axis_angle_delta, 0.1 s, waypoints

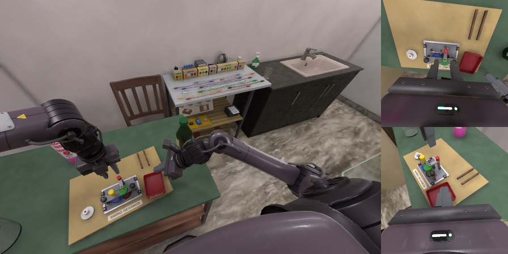R 430 -20 123, 32 70 -64, 91 -43 0, 0. L 465 138 157, 0 0 -100, 8 -100 0, 28. Base. Camera 128 -32 665, 62 -27 -73, -40 -92 0

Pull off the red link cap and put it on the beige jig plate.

right position: 0.1 0.7 -0.5; rotation: -0.61 0.79 -0.02 0.1
left position: 0.6 -0.1 -2.1
base: 0.0 0.0 0.0
